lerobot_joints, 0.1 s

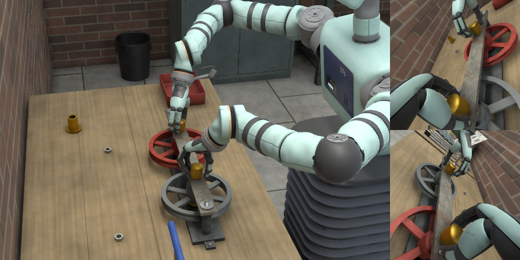R joints 79 63 -68 107 101 -59 20, 514 -110 115, 0 -1 -100, 53 85 -1, 36, tips 13 15 104, 17 64 105, 4 63 105. L joints 87 65 -79 113 85 -56 50, 513 112 114, -1 1 -100, -75 66 1, 36, tips 12 -15 104, 18 -63 105, 3 -63 105. Torso joints 217. Base. Camera 760 1247 970, -18 -83 -53, -98 21 0
{"right_j1.pos": 79.2, "right_j2.pos": 62.7, "right_j3.pos": -68.0, "right_j4.pos": 107.1, "right_j5.pos": 100.5, "right_j6.pos": -58.7, "right_j7.pos": 19.7, "right_grip.pos": 45, "right_thumb_x.pos": 13.4, "right_thumb_y.pos": 15.0, "right_thumb_z.pos": 104.2, "right_index_x.pos": 17.0, "right_index_y.pos": 63.6, "right_index_z.pos": 105.5, "right_middle_x.pos": 3.6, "right_middle_y.pos": 63.4, "right_middle_z.pos": 105.0, "left_j1.pos": 87.3, "left_j2.pos": 64.7, "left_j3.pos": -78.9, "left_j4.pos": 113.0, "left_j5.pos": 85.3, "left_j6.pos": -56.4, "left_j7.pos": 49.8, "left_grip.pos": 45, "left_thumb_x.pos": 12.5, "left_thumb_y.pos": -14.6, "left_thumb_z.pos": 104.5, "left_index_x.pos": 18.1, "left_index_y.pos": -63.3, "left_index_z.pos": 105.1, "left_middle_x.pos": 3.3, "left_middle_y.pos": -63.2, "left_middle_z.pos": 104.8, "t1.pos": 217.2, "forward.pos": 0.0, "left.pos": 0.0, "turn_left.pos": 0.0}

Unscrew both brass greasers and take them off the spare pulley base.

{"right_j1.pos": 82.3, "right_j2.pos": 62.7, "right_j3.pos": -72.2, "right_j4.pos": 114.8, "right_j5.pos": 80.2, "right_j6.pos": -65.8, "right_j7.pos": 64.1, "right_grip.pos": 44, "right_thumb_x.pos": 12.8, "right_thumb_y.pos": 15.3, "right_thumb_z.pos": 104.2, "right_index_x.pos": 17.1, "right_index_y.pos": 63.8, "right_index_z.pos": 105.4, "right_middle_x.pos": 3.7, "right_middle_y.pos": 63.1, "right_middle_z.pos": 105.0, "left_j1.pos": 84.0, "left_j2.pos": 63.3, "left_j3.pos": -74.4, "left_j4.pos": 103.3, "left_j5.pos": 112.0, "left_j6.pos": -54.5, "left_j7.pos": 2.3, "left_grip.pos": 44, "left_thumb_x.pos": 12.3, "left_thumb_y.pos": -15.3, "left_thumb_z.pos": 104.5, "left_index_x.pos": 18.2, "left_index_y.pos": -63.9, "left_index_z.pos": 105.1, "left_middle_x.pos": 3.3, "left_middle_y.pos": -63.0, "left_middle_z.pos": 105.6, "t1.pos": 217.2, "forward.pos": 0.0, "left.pos": 0.1, "turn_left.pos": 0.0}
